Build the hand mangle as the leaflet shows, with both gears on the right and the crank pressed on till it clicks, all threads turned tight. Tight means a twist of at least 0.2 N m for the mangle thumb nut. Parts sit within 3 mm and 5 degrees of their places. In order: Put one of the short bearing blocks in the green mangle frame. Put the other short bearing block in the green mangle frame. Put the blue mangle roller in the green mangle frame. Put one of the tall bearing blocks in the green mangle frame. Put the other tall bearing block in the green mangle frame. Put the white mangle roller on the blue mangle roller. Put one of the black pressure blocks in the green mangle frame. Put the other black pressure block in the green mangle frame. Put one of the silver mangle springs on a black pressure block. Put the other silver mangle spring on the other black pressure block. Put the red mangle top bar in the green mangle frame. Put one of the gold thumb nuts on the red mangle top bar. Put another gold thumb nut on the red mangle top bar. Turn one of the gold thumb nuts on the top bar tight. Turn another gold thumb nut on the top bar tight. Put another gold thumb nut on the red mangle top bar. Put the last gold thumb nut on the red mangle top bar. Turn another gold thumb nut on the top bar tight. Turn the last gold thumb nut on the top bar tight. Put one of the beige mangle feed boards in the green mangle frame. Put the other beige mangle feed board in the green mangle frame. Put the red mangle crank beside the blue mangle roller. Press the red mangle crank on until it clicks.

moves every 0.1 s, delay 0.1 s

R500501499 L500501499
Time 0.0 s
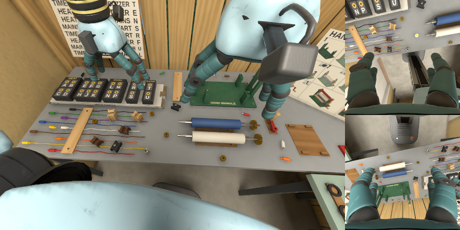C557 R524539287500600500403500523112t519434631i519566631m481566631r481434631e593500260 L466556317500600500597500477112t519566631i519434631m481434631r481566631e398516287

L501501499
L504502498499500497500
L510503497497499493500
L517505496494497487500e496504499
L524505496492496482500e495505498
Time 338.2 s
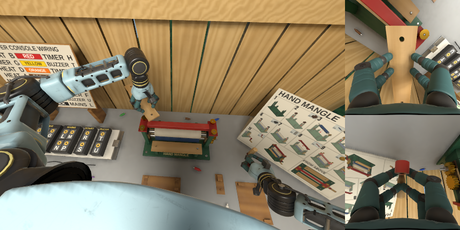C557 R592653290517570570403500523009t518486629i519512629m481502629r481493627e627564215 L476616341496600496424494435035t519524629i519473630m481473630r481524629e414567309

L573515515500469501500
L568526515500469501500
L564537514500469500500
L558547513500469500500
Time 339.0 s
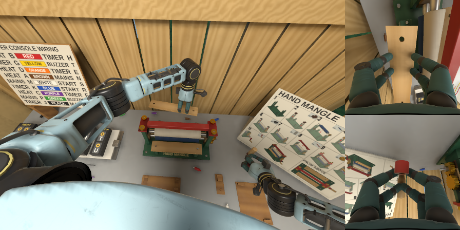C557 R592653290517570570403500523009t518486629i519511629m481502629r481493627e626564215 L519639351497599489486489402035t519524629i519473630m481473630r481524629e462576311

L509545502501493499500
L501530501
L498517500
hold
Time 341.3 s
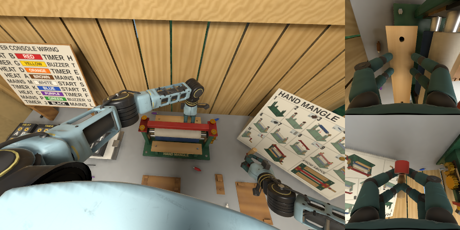C557 R592653290517570570403500523009t518486629i519511629m481502629r481493627e627564215 L522654342499600490494490401035t519524629i519473630m481473630r481524629e459582308

L499502494
L499503498
L499503499
L499503499
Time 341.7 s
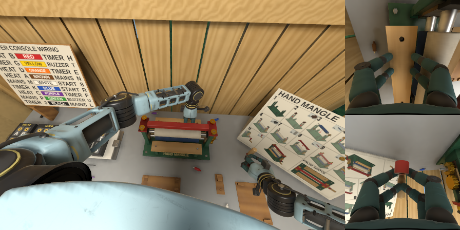C557 R592653290517570570403500523009t518486629i519511629m481502629r481493627e627564215 L522655341499599490494490401035t519524629i519473630m481473630r481524629e459583308

R499500499 L499504499
L499505499
L499506499
L499506499
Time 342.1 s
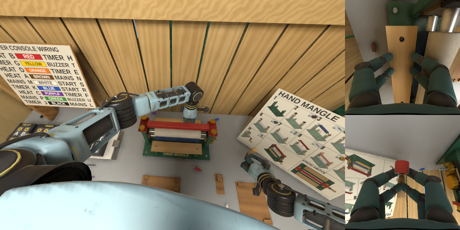C557 R592653290517570570403500523009t518486629i519511629m481502629r481493627e627564215 L522656341499599490494489401035t519524629i519473630m481473630r481524629e459583307

hold
hold
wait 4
L498500498
hold
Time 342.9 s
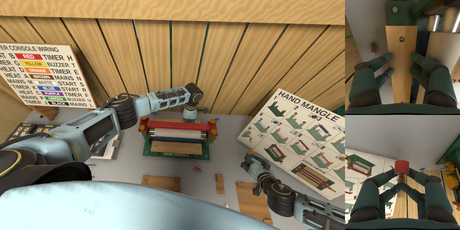C557 R592653290517570570403500523009t518486629i519511629m481502629r481493627e627564215 L522657341499599490494489401035t519524629i519473630m481473630r481524629e459584307

hold
hold
L498503499
L498506499
hold
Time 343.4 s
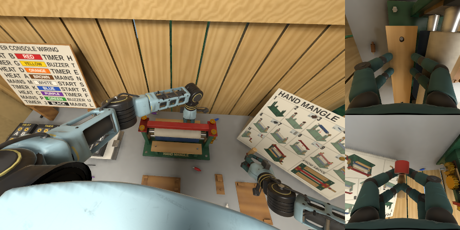C557 R592653290517570570403500523009t518486629i519511629m481502629r481493627e626564215 L522657341499599490494490401035t519524629i519473630m481473630r481524629e459584307

hold
hold
L499500499
hold
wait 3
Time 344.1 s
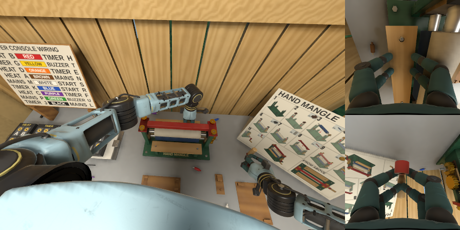C557 R592653290517570570403500523009t518486629i519511629m481502628r481493627e626564215 L522658341499599490494490401035t519524629i519473630m481473630r481524629e460584307

hold
Rm500464463r500535469
Rt501530482
Rm500465463r500534469 Lt500475490
Lt500478492i500538482m500538482r500465482
Rm500464463r500535469 Lt500491498i500520494m500520494r500482494
Rm500465463r500534469 Lt500506502i500499501m500499501r500503501
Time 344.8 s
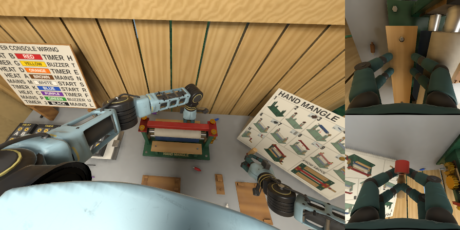C557 R592653290517570570403500523009t519486629i519511629m481501628r481493627e626564215 L522658341499599490494490401035t519524629i519473630m481473630r481524629e460584307

Rm500464464r500535469 Lt500510502i500493501m500492501r500510501
Lt500512502i500491501m500491501r500512501
Rr500536470 Li500490501m500490501r500510501
Lt500507501i500492501m500492501r500504501
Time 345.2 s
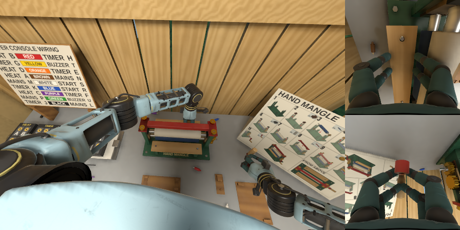C557 R592653290517570570403500523009t519486629i519511629m481501628r481493627e627564215 L522658341499599490495490401050t519533631i519466631m481466631r481533631e460584307

Li500498501m500498501r500503501
R497502503495506503500 L499498498i500501500m500501500
R494506511486514507500 L499493499
R490510519477522512500 L496483506500501500500t500505500r500502500
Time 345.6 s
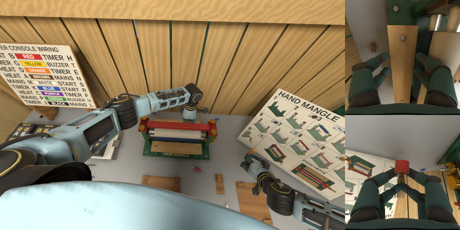C557 R592654291519574564404498529009t519486629i519511629m481501628r481493627e626566217 L522657341499599489495489401054t519535631i519464631m481464631r481534631e459584307

R487513523472527515500 L492472516i500501500
R485514524470529518500 L475471524t499500500m500501500r500500499
R485514525471529520500 L454479525t500497500r500499500
R485513525473529523500 L435490522r500499500
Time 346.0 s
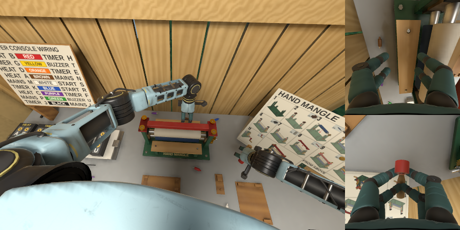C557 R588659299518594529420497560009t519486629i519511629m481501628r481493627e622576230 L514648348499599489494489401056t518537631i519465631m481465631r481535631e453580310

R486513525475530526500 L426497519t500497500
R487514524477530528500 L430500516e447495500
R488515524480530530500 L440500513
R489515523484530532500 L459500509
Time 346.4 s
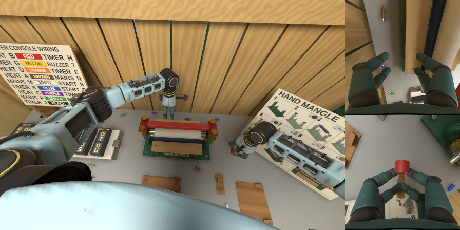C557 R583664307491600498448497585009t519486629i519511629m481501628r481493627e617582243 L491647354499599490494490401053t518535631i519465631m481465631r481535631e434579310

R489515523487530533500 L478500505
R490516522490530533500 L492501501
R490517521492530534500
R488516519494528531500
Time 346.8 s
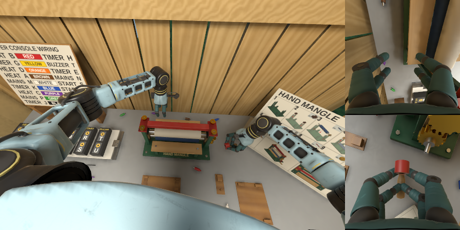C557 R578669315451587494482497598009t519487629i519511629m481501628r481493627e609589249 L485647355499599489494489401053t518535631i519465631m481465631r481535631e430579310

R484514516496523526500
R485510511498516517500
R490506505
Rt499527484i500461468m500465468r500534473
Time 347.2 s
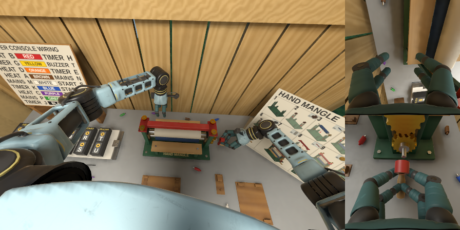C557 R573672320431572503505500600009t519487629i519511629m481501628r481493627e602595252 L485647355499599489494489401053t518535631i519465631m481465631r481535631e431579310

Rt499522489i500467476m500471476r500528481
Rt499521490i500468478m500472479r500526483
Rt500521490
hold
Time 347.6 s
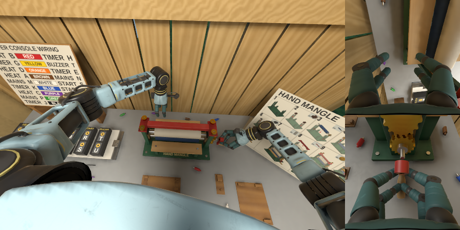C557 R573672320431572504505500600009t518486629i519511629m481502628r481492627e602595252 L485647355499599489494489401053t518535631i519465631m481465631r481535631e431579310

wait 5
R499500499500500499500
R498499500500499494500
R496498501501498489500
R495498502501497488500
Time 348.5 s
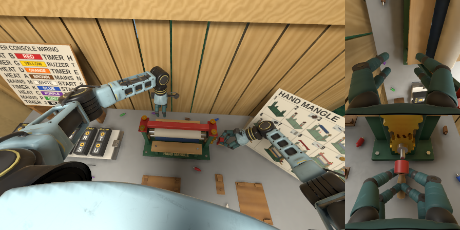C557 R572672320433575503505500600009t519486629i519511629m481502628r481492627e603594251 L485647355499599489494489401053t518535631i519465631m481465631r481535631e431579310

R494499501501498492500
R494500500
R494500499
R493500499
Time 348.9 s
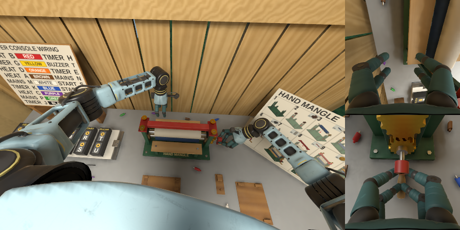C557 R571672321441580503502498600009t519486629i519511629m481502628r481492627e604593251 L485647355499599489494489401053t518535631i519465631m481465631r481535631e431579310

R493500500
R492500500t500525487i500465474m500468473r500530478
R491499500t500528484i500462469m500465468r500534474
R502500499t500530481i500459464m500463463r500537469
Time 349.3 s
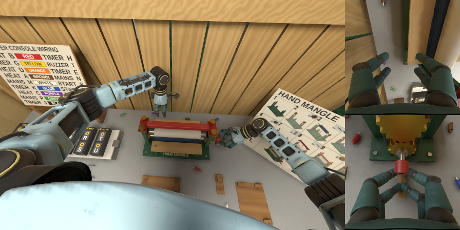C557 R568672321441580503502499600009t518486629i519511629m481502628r481492627e603594251 L485647355499599489494489401053t518535631i519465631m481465631r481535631e430579310

hold
hold
hold
hold
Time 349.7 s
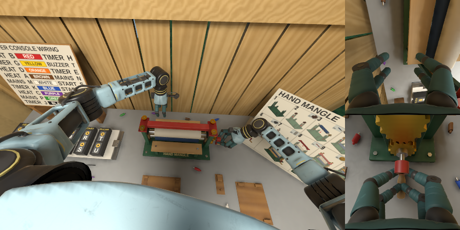C557 R569672321441580503502498600009t518486629i519511629m481502628r481493627e604594251 L485647355499599489494489401053t518535631i519465631m481465631r481535631e431579310

hold
R499499499
R497499499
R495499499
R494499500500500500500
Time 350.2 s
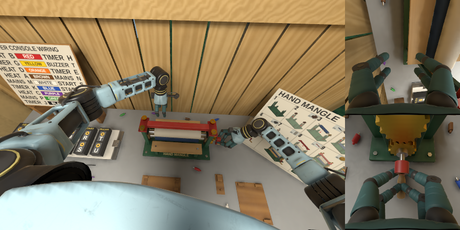C557 R569672321441580503502499600009t518486629i519511629m481502628r481493627e603594251 L485647355499599489494489401053t518535631i519465631m481465631r481535631e430579310

R493498500
R493498500
hold
R497499499
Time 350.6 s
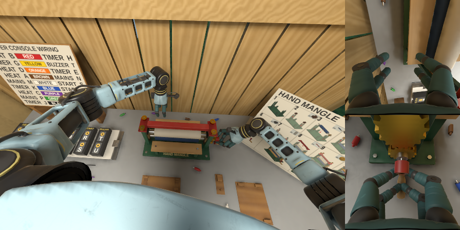C557 R567672321441581502502499600009t518486629i519511629m481502628r481493627e603594251 L485647355499599489494489401053t518535631i519465631m481465631r481535631e431579310

hold
hold
hold
R499500499
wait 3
Rt500527484i500461469m500465468r500534473
Rt500513494i500480489m500482488r500517490
Rt500499500i500501500m500501500r500499500
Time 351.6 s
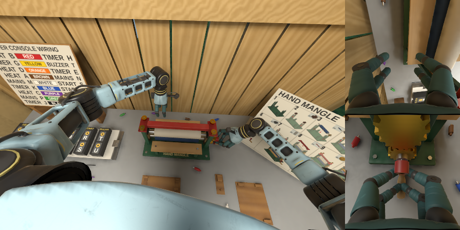C557 R567672321441581502502499600009t518486629i519512629m481502628r481492627e603594251 L485647355499599489494489401053t518535631i519465631m481465631r481535631e430579310

Rt500497500i500503500m500504500r500496500
Rt500496500i500504500m500506500r500494500
R500500499t500492500i500508500m500517501r500490501
Rt500491501i500510501m500517502r500489503
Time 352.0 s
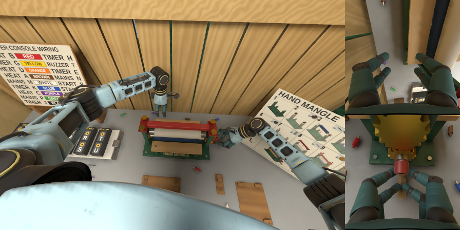C557 R567672321441580503502499600020t518481630i519517630m481509629r481486628e603594251 L485647355499599489494489401053t518535631i519465631m481465631r481535631e431579310

Rt500491501i500509501m500515502r500491503
Rt500499501i500504501r500494502
R504497499500500501500r500496501
R509491498500501502500
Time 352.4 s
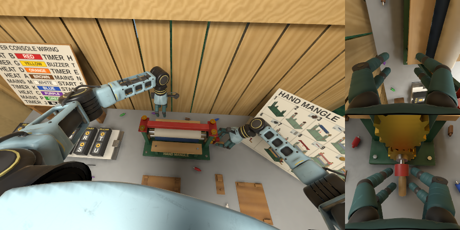C557 R567672321440580503502499600033t518475631i519524631m481523631r481478630e603594251 L485647355499599489494489401053t518535631i519465631m481465631r481535631e431579310

R515490497500502507500
R518494496499504511500
R515499496500503511500
R508501497500502507500
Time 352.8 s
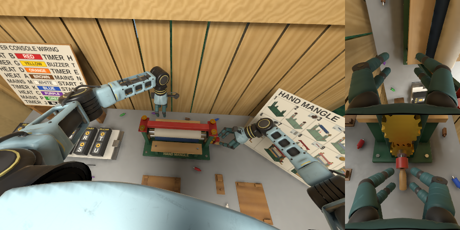C557 R572669320433574504506500600031t518476631i519524631m481523631r481476631e604594250 L485647355499599489494489401053t518535631i519465631m481465631r481535631e431579310

hold
Rt500502500i500498500m500498500r500501500
Rt500504500i500496500m500496500r500504500
Rt500504500i500496500
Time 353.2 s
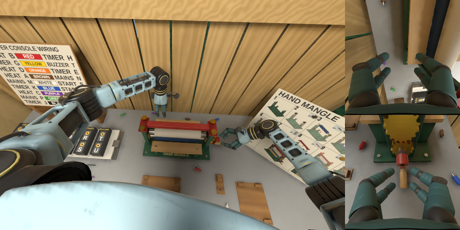C557 R573669320431572505506500600028t518478631i519522631m481522631r481477631e604594250 L485647355499599489494489401053t518535631i519465631m481465631r481535631e431579310

Rt500504500i500496500m500496500
Rt500504500i500496500m500496500r500504500
Rt500504500i500496500m500496500
Rt500504500i500496500m500496500r500504500
